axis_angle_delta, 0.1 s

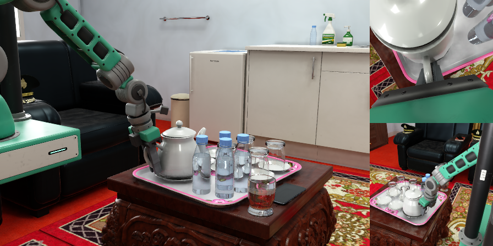R 185 465 45, 10 28 -96, 94 -33 0, 12. Camera 952 -449 455, -57 79 -22, 81 58 0

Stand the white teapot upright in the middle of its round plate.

position: 0.0 0.0 -0.6; rotation: -0.99 0.15 0.00 0.7; gripper: 3.0
